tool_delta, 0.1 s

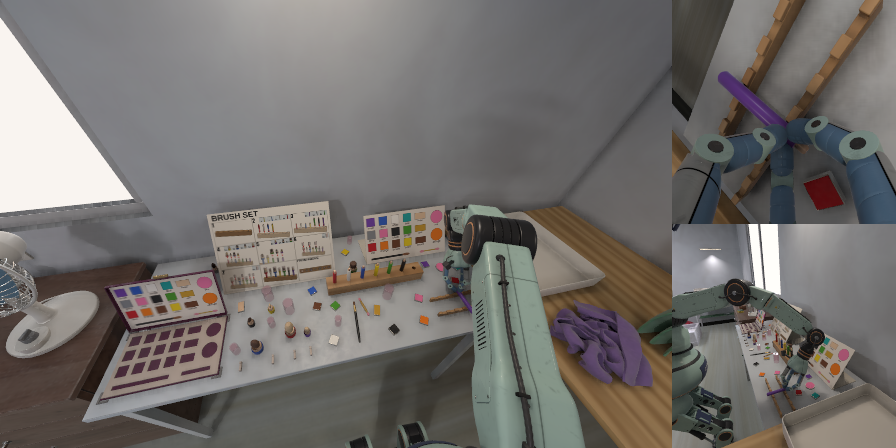R 445 713 450, 11 84 -52, -17 54 83, 3, tips 0 -6 145, 11 4 146, -11 4 146. Base. Camera 730, 0 67 75, 100 0 0

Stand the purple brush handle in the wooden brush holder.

R500497497500500500497t500504498i492497497m508497497 B500500500
